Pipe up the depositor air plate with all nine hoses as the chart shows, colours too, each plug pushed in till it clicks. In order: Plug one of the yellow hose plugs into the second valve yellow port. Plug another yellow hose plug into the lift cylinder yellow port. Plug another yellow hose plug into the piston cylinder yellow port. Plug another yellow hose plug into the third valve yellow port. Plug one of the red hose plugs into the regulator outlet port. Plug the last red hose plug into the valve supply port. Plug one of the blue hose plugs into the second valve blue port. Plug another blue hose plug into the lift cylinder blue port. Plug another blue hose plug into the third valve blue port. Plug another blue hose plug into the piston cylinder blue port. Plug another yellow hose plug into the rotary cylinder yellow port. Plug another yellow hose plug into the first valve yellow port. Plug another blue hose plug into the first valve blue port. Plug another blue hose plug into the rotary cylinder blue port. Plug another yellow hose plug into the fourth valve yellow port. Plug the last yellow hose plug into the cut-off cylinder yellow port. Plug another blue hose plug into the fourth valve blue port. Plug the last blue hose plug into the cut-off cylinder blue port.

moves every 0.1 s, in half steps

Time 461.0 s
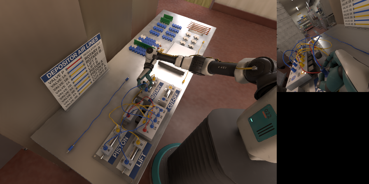C554 R527693395534544417407500462010t517529606i518565608m506543574r490541565l479539559e595647405

R503494498
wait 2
R499496496500502500500t501504500i501495500
R498496494
Rt500504500i500495500
R499496496i500495500
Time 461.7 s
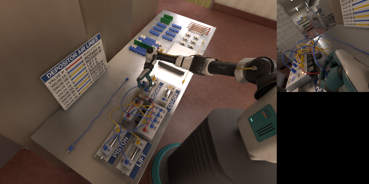C554 R526693395533544417407500463004t518533606i518560608m506543574r490541565l479539559e596647405

R500498497t500498500i500497500
Rt501501498i501496498
Rt501507497i502493496m500500497r500500497l500500498
Rt501510496i502491495l501500497
Rm500500497r500500497
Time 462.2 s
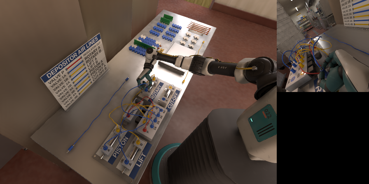C554 R526693395533544416407500463002t518533606i519557608m506543572r490541563l479539558e595647405

Rt500509496i501491495m500500497r500500497l501501497
Rm500500497
Rt500509496i501490495m500500497r500500497l500500498
R503500498t501516492i503485491m500500497r500501497l500500498
R504502499497500502500t503523485i505478484m500500497
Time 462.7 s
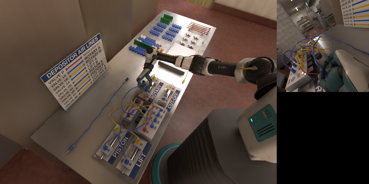C554 R526693395533544416407500463002t518534606i518557608m506543567r490541559l479540554e595647405

R508508501496500505500t503524484i505477483m500500497r500501498l500501498
R512514503496500508500m500501498
R514516499498500507500t503524484m500501498r499501498
R511516494498500504500m500501499l500501499
R506514495500500503500
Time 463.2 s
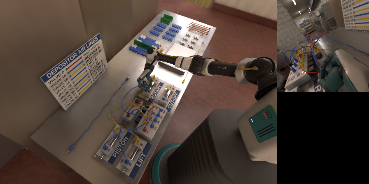C554 R527694395531543415407493463001t520535605i519558608m506544563r490542556l478541552e594647404

R500514497
R500514503
R502514506
R508512507
R512508503
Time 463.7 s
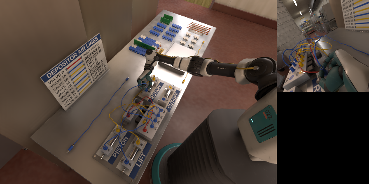C554 R526696395531543415408492462000t521536605i519558608m506544563r490542556l478541551e592647403

R513510500
R510512497
R508514497
R507518499
R506514501501500494500
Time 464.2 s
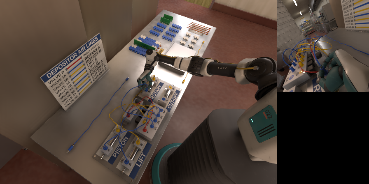C554 R527696395530543415408492463000t521536605i519558608m506544563r490542556l478541551e592647403

R503506500503502490500
R502502499504502489500
R502500499
Rt500523485i505475482r500501500
hold
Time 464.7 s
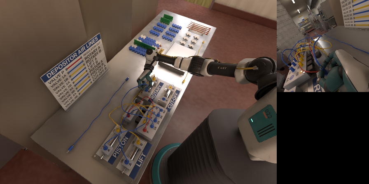C554 R527696395532543416407496463000t521536605i519558609m506544563r490542556l478541551e593647404

R502502499500500497500
hold
hold
R503496498
R502490496
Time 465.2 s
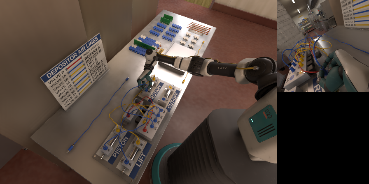C554 R526696395532543416407496463000t521536606i518558609m506544563r490543556l478541551e593647404

hold
R500492497
Rt501520487i505478484m500501499r500501499l500501499
Rt501516491i504482488m500501498
Rt501515492i504483490
Rt500512494i503486492
Rm500500501
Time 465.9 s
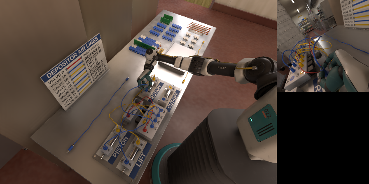C554 R526695395532543416407497463002t518535606i518557609m506545561r490544555l478542550e594647404

R502494499
hold
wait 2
Rl500499500
R500496497t500508496i502491494m500499503r500498502l500499501
Rt499500498i500501497m500499506r500496504l501498505
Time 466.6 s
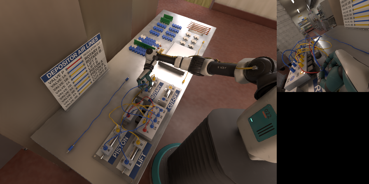C554 R526695395533543416407497463002t518534607i518558609m506545564r490542556l478541551e594647404

Rt499494501i499507498m500498508r500499506l501497508
Rt499494500i499508499m500499505r500499508l501498507
R500494500t499494500i499507500
R495486514t500498500i500502501m500500502r500499503
R491472527m500500504r500500502
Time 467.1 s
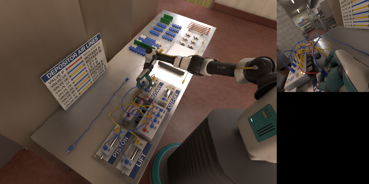C554 R525694397532543416407497463012t517527607i517566608m506543572r490540565l478539559e593647404

R489442534i500499500r500500501
R489416534503502500500t500501500
R493400531510504500500
R500398523520508500500
R505404529528510501500
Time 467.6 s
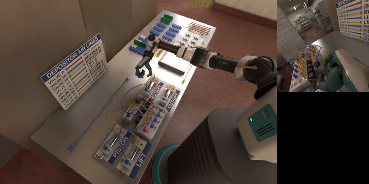C554 R523675405530550419406500466011t517528607i517565608m506543574r490540566l478539559e597639412

R506422559537516502500
R504448596545520503500
R504470619552522502500
R504484626555522503500
R504492626552520502500
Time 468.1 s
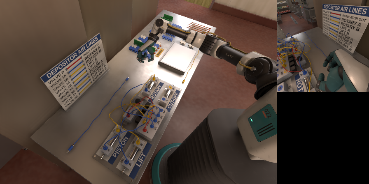C554 R523667430517578440402509483011t517528607i517565608m506543574r490540566l478539559e606624422

R506494622548518500500
R504492609538514500500
R504492586528512501500
R502496549
hold
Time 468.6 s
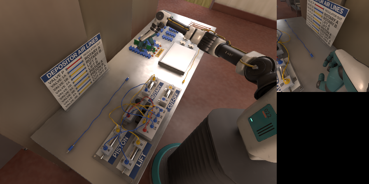C554 R524666451512590459401511495011t517528607i517565608m506543574r490540566l478539559e603621422

hold
hold
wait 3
R502498493
hold
hold
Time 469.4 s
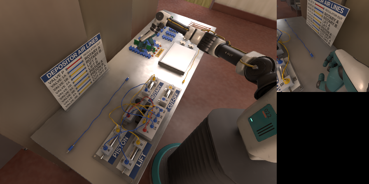C554 R523667451512590459401511495011t517528607i517565608m506543574r490540566l478539559e603622422

hold
B499501499
B495506496
B488514490
B480523484
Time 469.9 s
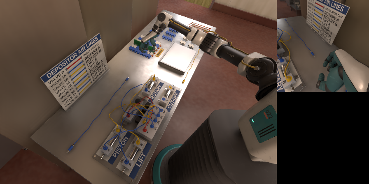C554 R528668450512590458401511496011t517528607i517565608m506543574r490540566l478539559e607622420

B472531478
B467538474
B463544470
R506498495 B460547468
R502498493 B460547467
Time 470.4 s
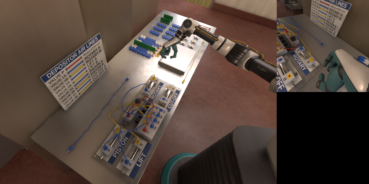C554 R563667436507590458401511506011t517528607i517565608m506543574r490540566l478539559e635621401

B461547468
B463544470
R497500500 B466539473
B473532477
B479524483
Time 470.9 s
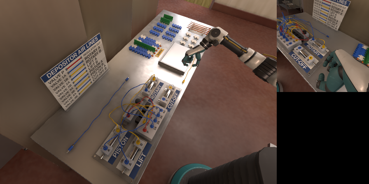C554 R593666421503590457402511516011t517528607i517565608m506543574r490540566l478539559e661622378

B486515489
hold
hold
hold
hold
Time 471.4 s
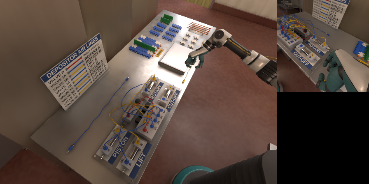C554 R596668421502590457402511517011t517528607i517565608m506543574r490540566l478539559e666622373

hold
hold
hold
hold
hold
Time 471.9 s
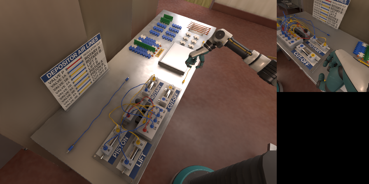C554 R596667420502590457402511517011t517528607i517565608m506543574r490540566l478539559e667622373

hold
hold
R503500497503500500500
R505522509515506497500
R511548524531512494500
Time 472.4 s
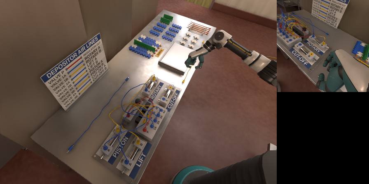C554 R597670422503592462403511520011t517528607i517565608m506543574r490540566l479539559e667622373

R514566534546520491500
R514570534556522488500
R510568529558522488500
R507566526557520490500
R505568525555520493500
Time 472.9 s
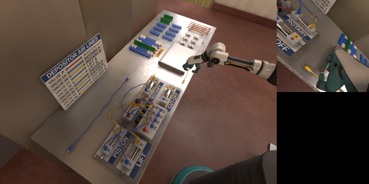C554 R599687432509600503409507540011t517528607i517565608m506543574r490540566l479539559e680624372

R505574522552520493500
R503572513538514495500
R502568504524510496500
R498542499
R500520497
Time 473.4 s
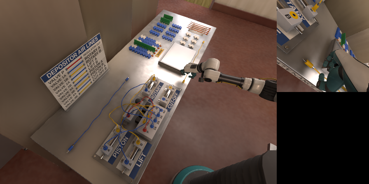C554 R600701435513596524413500549011t517528607i517565608m506543574r490540566l479539559e678642363

hold
hold
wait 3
R498496499
hold
hold
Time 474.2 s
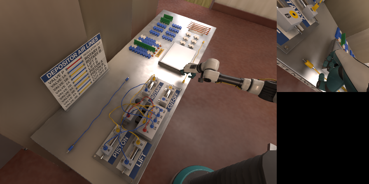C554 R600702435513596524413500549011t517528607i517565608m506543574r490540566l479539559e677643362

hold
R491506480501498498500
R481516464
R477528458501496498500
R484532469
R493532484500498500500
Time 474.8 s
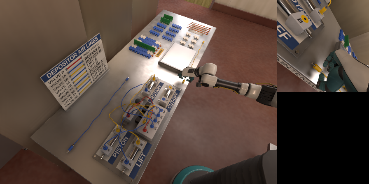C554 R597707429514596525412500547011t517528607i517565608m506543574r490540566l479539559e675648358

R498526493
R501514498
hold
hold
Rt500504500i500496501
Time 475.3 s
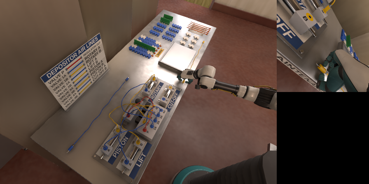C554 R596710429513596525412500547011t517529606i518565607m506543574r490540566l479539559e674650357

hold
Ri500496501
Rt500502500i500496501
R504504495i500496501
Rt500502500i500496501
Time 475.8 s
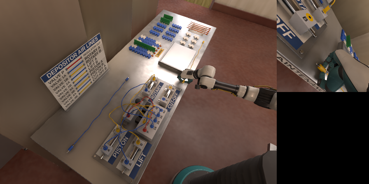C554 R596710429513596525412499547004t517533606i518560607m506543574r490540566l479539559e674650357

Rt501500499i500499500
Rt501503498i500497498m500500498r500500498l500500499
Rt501507496i501493496m500500497r500500497l501500497
Rm500500497r500500497
R502500494t501508497i501492498m500500497r500500497l501501497
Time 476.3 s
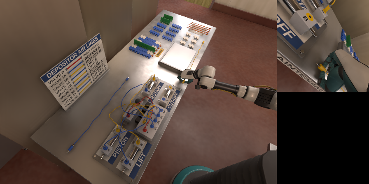C554 R596710429513596525412499547002t517535605i518559606m506543571r490540563l479539557e674650357

R495494483m500500497r500500497
R489488473m500500497r500500497l500501498
R484492466t501508496i502491496m500500497r500500497l500500498
R484496469t501506498i501494497m500500497l500500498
R489500478t500503499i500496498m500500497r500501497l500501498
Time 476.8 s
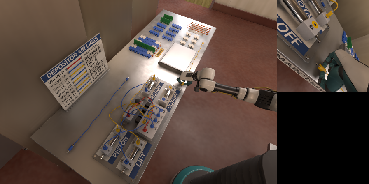C554 R593709423513596525412500547001t517534606i518558608m506543566r490540559l479540553e674652355

Ri500496498m500500497
Rm500501498l500501499
Rr500502499
hold
Rt500502499i500498499r500501500
Rt500501500i500499500r500499500
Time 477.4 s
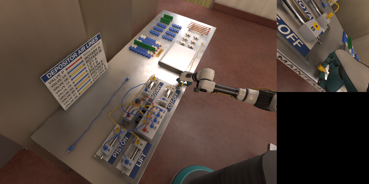C554 R593709423513596525412500547003t517534606i518558608m506544564r490543556l478541552e674652355

R500496497t500498500i500502500m500499500
Rt500495501i499504500r500499500
R500488500495500503500t500494500i499507499m500499503r500499502l500499502
R502472501487500507500t500496500i499506500m500500506l500500503
R503464505474500513500t500499499i499503500m500500506r500499505l500499503
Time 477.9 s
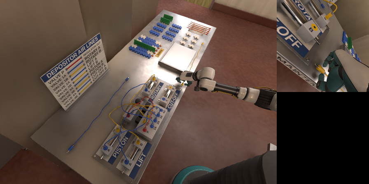C554 R593708423511597521412500547012t517528607i517565607m506543567r491541558l478541553e675650357

R506470505461500520500m500500506
R507480508450500527500m500500505l501498503
R508486512446500528500r500500502l501499503
R509486515446500528500r500500502l501499503
R511486519456500523500r500500502l500500502
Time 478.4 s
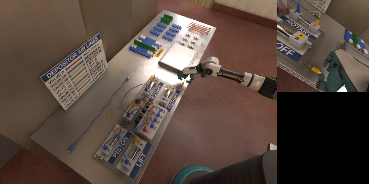C554 R594704425492598484412501547012t517528606i517566608m506543574r491540563l479539558e674638366

R511486522468500518500r500500502
R509488515481500511500l500500501
R505492504r499500501
hold
hold
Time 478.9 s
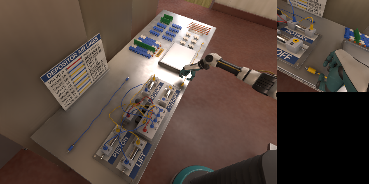C554 R595702428484594469411500546012t517528606i517566608m506543574r490540565l479539559e667636367

hold
hold
R491512472502502501500
R482528452
R485542452
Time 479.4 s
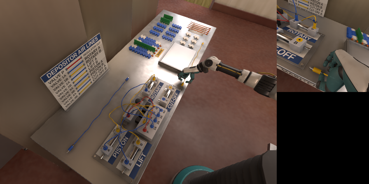C554 R593706423484594470412500547012t517528606i517566608m506543574r490540565l479539559e670638366

R495538475
R499526492
hold
Rt500500501
R501502496
Ri500500501
Rt499500502
